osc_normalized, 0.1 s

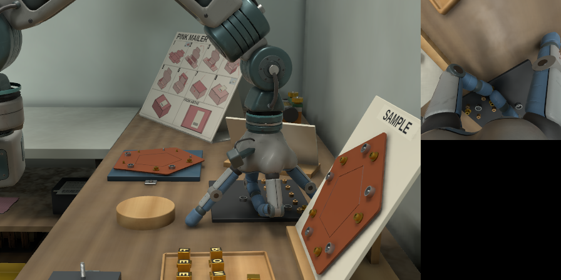R 520 -274 -1, 0 0 -100, 22 97 0, 1, tips 0 -10 128, 121 0 141, 0 10 128, -120 0 142. Base. Camera 81 -976 358, 42 87 -26, 90 -44 0

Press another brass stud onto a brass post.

[-0.002, 0.005, 0.052, 0.000, 0.000, 0.000, 0.99, 0.000, 0.000, 0.000, 0.019, 0.000, -0.012, 0.000, 0.000, 0.000, -0.007, 0.000, -0.006, 0.000, 0.000, 0.000]
